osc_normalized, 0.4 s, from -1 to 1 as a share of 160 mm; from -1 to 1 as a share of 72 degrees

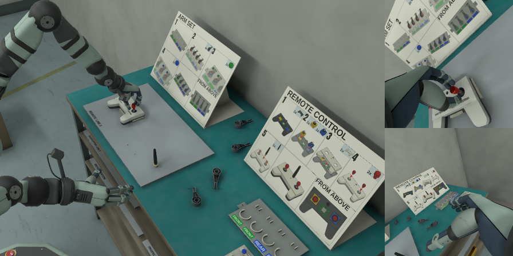R 511 -129 263, 41 82 -40, 86 -50 -13, 81, tips 13 -10 103, 18 89 104, 3 90 105, -11 90 102. L 479 430 64, -1 0 -100, -67 -74 0, 23, tips 13 -21 104, 20 -57 105, 6 -57 105, -8 -34 55. Base. Camera 715 -875 1099, -1 75 -66, 100 1 0

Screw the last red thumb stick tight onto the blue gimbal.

[0.000, -0.003, 0.000, 0.000, 0.000, 0.000, -1.00, 0.000, 0.000, 0.000, 0.000, 0.000, 0.000, 0.000, 0.000, 0.000, 0.000, 0.000, 0.000, 0.002, -0.001, 0.002, 0.001, 0.000, 0.626, 0.42, 0.000, 0.000, 0.000, 0.000, 0.000, 0.000, 0.000, 0.000, 0.000, 0.000, 0.000, 0.000, 0.000, 0.000, 0.000]
